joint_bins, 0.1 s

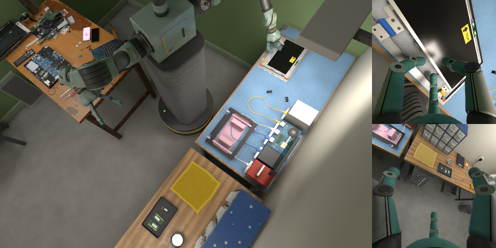R joints 140 29 72 133 27 133 49, 203 -512 453, 78 4 -63, 11 -99 8, 142, tips 0 -82 147, 71 41 147, -71 41 147. L joints 27 87 -80 86 65 -12 -139, 349 640 40, 47 10 -88, 86 19 48, 40, tips 0 27 147, 24 -15 147, -24 -15 147. Torso joints 485. Base. Camera 800 -374 1379, -31 12 -94, 63 77 -11

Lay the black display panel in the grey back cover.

128 128 128 128 128 128 128 255 128 128 128 128 128 128 128 128 128 129 132 129 132 134 126 124 70 128 128 128 128 128 128 128 128 128 128 128 128 128
